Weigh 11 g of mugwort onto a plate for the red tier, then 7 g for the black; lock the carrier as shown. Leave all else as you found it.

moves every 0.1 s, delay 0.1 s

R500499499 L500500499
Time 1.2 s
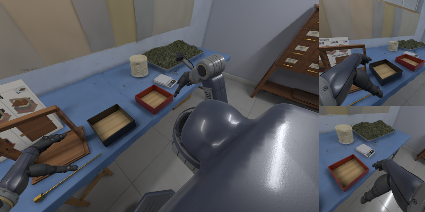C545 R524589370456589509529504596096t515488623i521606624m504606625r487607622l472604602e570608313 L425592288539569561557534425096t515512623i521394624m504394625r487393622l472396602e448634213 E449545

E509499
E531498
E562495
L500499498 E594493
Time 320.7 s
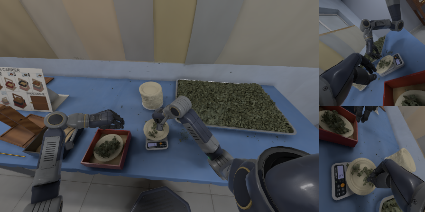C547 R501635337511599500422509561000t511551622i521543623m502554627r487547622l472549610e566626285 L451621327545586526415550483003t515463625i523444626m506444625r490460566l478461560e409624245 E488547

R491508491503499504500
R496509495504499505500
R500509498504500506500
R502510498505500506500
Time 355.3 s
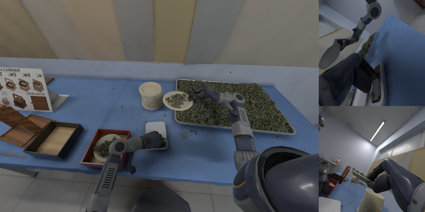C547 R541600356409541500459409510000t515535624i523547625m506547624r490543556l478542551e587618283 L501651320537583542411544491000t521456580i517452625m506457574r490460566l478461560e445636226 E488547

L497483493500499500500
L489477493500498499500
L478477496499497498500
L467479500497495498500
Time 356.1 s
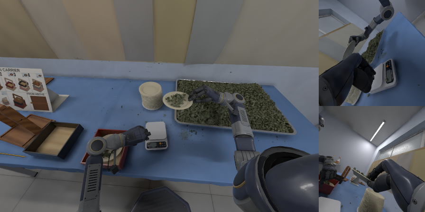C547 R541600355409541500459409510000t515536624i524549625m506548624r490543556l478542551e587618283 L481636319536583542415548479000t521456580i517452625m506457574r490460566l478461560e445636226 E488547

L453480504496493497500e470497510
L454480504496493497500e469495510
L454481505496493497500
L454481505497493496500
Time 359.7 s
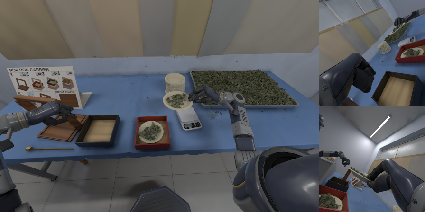C547 R541600355409542500458410510000t515536624i524548625m506548624r490543556l478542551e591618285 L403602327536585539442553438000t521456580i517452625m506457574r490460566l478461560e401616240 E488547

B488568484
B488567484
B488564485
B489561485
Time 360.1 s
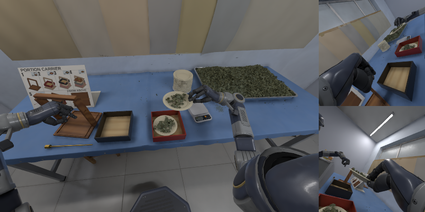C547 R541600355409542500458410510000t515536624i524548625m506548624r490543556l478542551e591618285 L403603327536585539442553438000t521456580i517452625m506457574r490460566l478461560e401616240 E488547

B490558486
Rt502512496i499498500 B491554487
B491549489
B492543490
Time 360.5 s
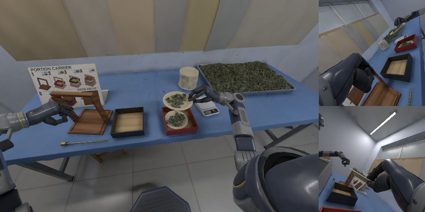C547 R541600356409542500458410510000t515536624i524549625m506548624r490543556l478542551e590618285 L403603327536585539442553438000t521456580i517452625m506457574r490460566l478461560e400616240 E488547

B493538491
B494532492
B495525493
B497519495
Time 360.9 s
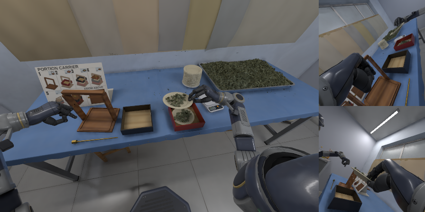C547 R541600355409542500458410510000t516537624i524550626m506548624r490543556l478542551e589618284 L403603327536585539442553438000t521456580i517452625m506457574r490460566l478461560e399616239 E488547

B498512497
B499505499
hold
hold
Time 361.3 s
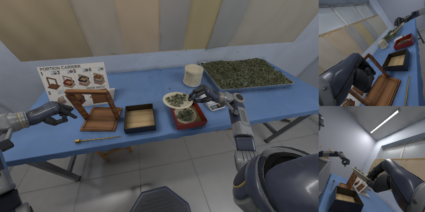C547 R541600355409542500458410510000t516537624i524550626m506548624r490543556l478542551e588618283 L403603327536585539442553438000t521456580i517452625m506457574r490460566l478461560e398616239 E488547

hold
hold
Rt500510496i499495498
hold
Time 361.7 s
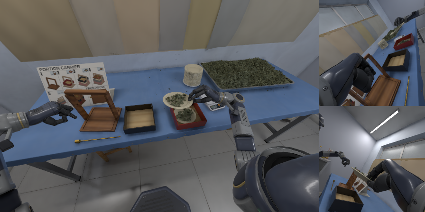C547 R541600355409542500458410510000t516537624i524550626m506548624r490543556l478542551e588618283 L403602327536585539442553438000t521456580i517452625m506457574r490460566l478461560e397616239 E488547

hold
hold
hold
hold
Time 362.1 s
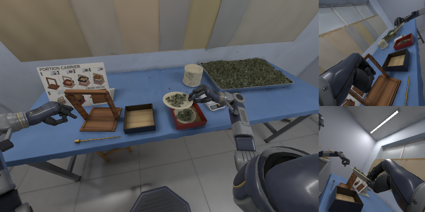C547 R541600355409542500458410510000t516536623i524549625m506548624r490543556l478542551e587618283 L403602327536585539442553438000t521456580i517452625m506457574r490460566l478461560e397616239 E488547

hold
hold
hold
hold
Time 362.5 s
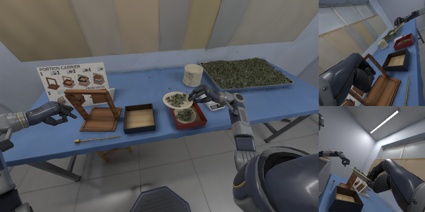C547 R541600355409542500458410510000t516536623i524549625m506548624r490543556l478542551e587618283 L403602327536585539442553438000t521456580i517452625m506457574r490460566l478461560e397616239 E488547

hold
hold
hold
hold
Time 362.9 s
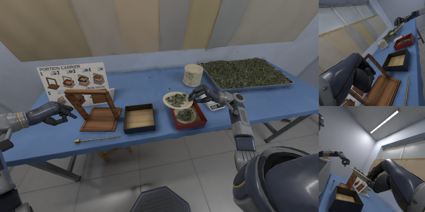C547 R541600355409542500458410510000t516536623i524549625m506548624r490543556l478542551e587618283 L403602327536585539442553438000t521456580i517452625m506457574r490460566l478461560e397616239 E488547

hold
hold
hold
hold
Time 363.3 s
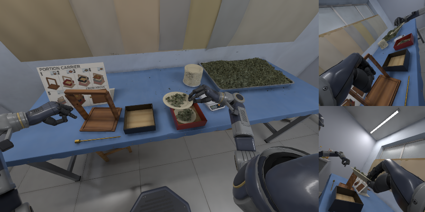C547 R541600355409542500458410510000t516536623i524549625m506548624r490543556l478542551e587618283 L403602327536585539442553438000t521456580i517452625m506457574r490460566l478461560e397616239 E488547

hold
hold
hold
hold
